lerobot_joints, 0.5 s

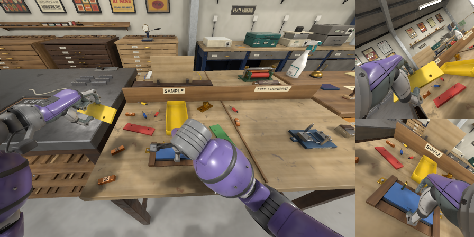R joints 58 13 -47 126 9 -109 53, 438 7 904, -3 8 -100, 100 5 -2, 41, tips 16 8 120, 15 85 121, 6 44 65, -10 42 58. L joints 36 29 27 129 63 -73 -15, 498 280 1052, 56 -25 -79, -72 32 -61, 28, tips 17 -19 107, 17 -77 109, 6 -45 63, -10 -43 56. Torso joints 418. Base. Head 0 42. Camera 175 0 1306, 74 0 -67, 0 -100 0
{"right_j1.pos": 58.3, "right_j2.pos": 13.0, "right_j3.pos": -47.4, "right_j4.pos": 125.6, "right_j5.pos": 9.5, "right_j6.pos": -108.5, "right_j7.pos": 52.7, "right_grip.pos": 43, "right_thumb_x.pos": 15.7, "right_thumb_y.pos": 8.4, "right_thumb_z.pos": 120.0, "right_index_x.pos": 15.1, "right_index_y.pos": 84.6, "right_index_z.pos": 121.4, "right_middle_x.pos": 6.4, "right_middle_y.pos": 44.0, "right_middle_z.pos": 65.5, "right_ring_x.pos": -9.9, "right_ring_y.pos": 41.7, "right_ring_z.pos": 58.3, "left_j1.pos": 35.8, "left_j2.pos": 28.6, "left_j3.pos": 27.0, "left_j4.pos": 128.6, "left_j5.pos": 62.8, "left_j6.pos": -73.0, "left_j7.pos": -14.7, "left_grip.pos": 29, "left_thumb_x.pos": 16.7, "left_thumb_y.pos": -18.5, "left_thumb_z.pos": 107.4, "left_index_x.pos": 16.8, "left_index_y.pos": -77.4, "left_index_z.pos": 108.6, "left_middle_x.pos": 6.4, "left_middle_y.pos": -44.7, "left_middle_z.pos": 62.8, "left_ring_x.pos": -9.9, "left_ring_y.pos": -42.6, "left_ring_z.pos": 55.9, "t1.pos": 418.5, "forward.pos": 0.0, "left.pos": 0.0, "turn_left.pos": 0.0, "pan.pos": -0.1, "tilt.pos": 41.9}

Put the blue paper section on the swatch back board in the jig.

{"right_j1.pos": 64.3, "right_j2.pos": 13.0, "right_j3.pos": -47.2, "right_j4.pos": 127.4, "right_j5.pos": 14.8, "right_j6.pos": -113.6, "right_j7.pos": 55.1, "right_grip.pos": 49, "right_thumb_x.pos": 15.6, "right_thumb_y.pos": 4.3, "right_thumb_z.pos": 123.7, "right_index_x.pos": 15.2, "right_index_y.pos": 89.2, "right_index_z.pos": 124.0, "right_middle_x.pos": 6.4, "right_middle_y.pos": 43.7, "right_middle_z.pos": 73.4, "right_ring_x.pos": -9.9, "right_ring_y.pos": 39.8, "right_ring_z.pos": 64.8, "left_j1.pos": 39.7, "left_j2.pos": 32.3, "left_j3.pos": 21.2, "left_j4.pos": 122.2, "left_j5.pos": 76.5, "left_j6.pos": -77.3, "left_j7.pos": -23.2, "left_grip.pos": 13, "left_thumb_x.pos": 17.0, "left_thumb_y.pos": -32.6, "left_thumb_z.pos": 102.6, "left_index_x.pos": 18.8, "left_index_y.pos": -62.0, "left_index_z.pos": 103.4, "left_middle_x.pos": 6.4, "left_middle_y.pos": -44.8, "left_middle_z.pos": 62.8, "left_ring_x.pos": -9.9, "left_ring_y.pos": -42.7, "left_ring_z.pos": 55.9, "t1.pos": 418.7, "forward.pos": -0.2, "left.pos": -0.2, "turn_left.pos": 0.0, "pan.pos": -0.1, "tilt.pos": 41.9}
